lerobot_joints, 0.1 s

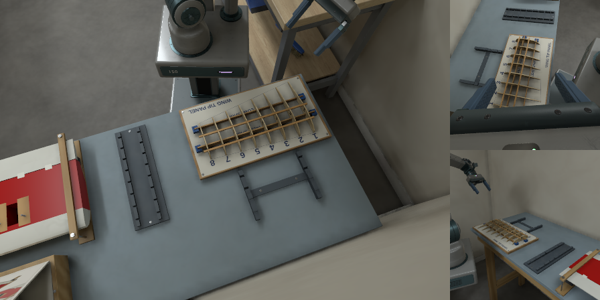R joints -112 26 -55 92 -21 92 -65, 304 340 302, 41 -59 -69, -82 -57 0, 100. Torso joints 488. Base. Camera 838 153 853, -37 -2 -93, -2 100 -1
{"j1.pos": -112.3, "j2.pos": 26.2, "j3.pos": -55.3, "j4.pos": 91.6, "j5.pos": -20.9, "j6.pos": 91.7, "j7.pos": -65.3, "grip.pos": 91, "t1.pos": 488.2, "forward.pos": 0.0, "left.pos": 0.0, "turn_left.pos": 0.0}

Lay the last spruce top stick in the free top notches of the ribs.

{"done": true}
